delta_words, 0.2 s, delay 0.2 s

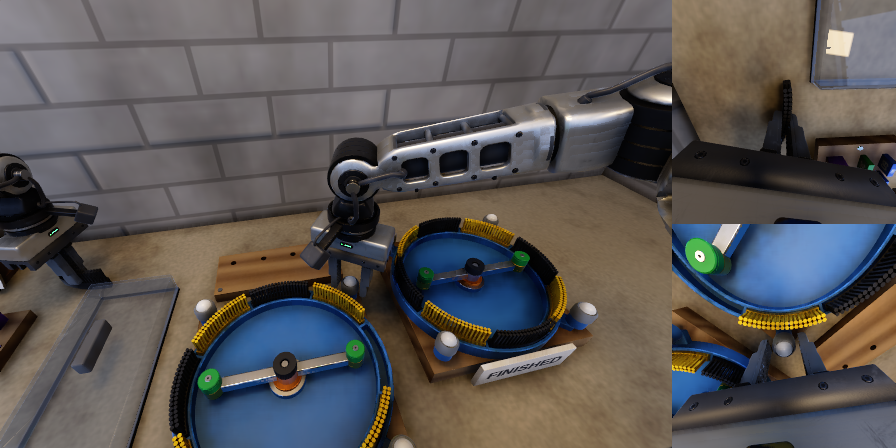R 23 372 307, 0 100 0, -93 0 38, 38. L -485 409 358, 0 100 0, -7 0 -100, 8. Base. Camera 446, 0 63 78, 100 0 0

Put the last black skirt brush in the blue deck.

R right 15 up 40 away 6 open 32 L right 9 up 64 near 3 ccw 2 close 8 B500500500
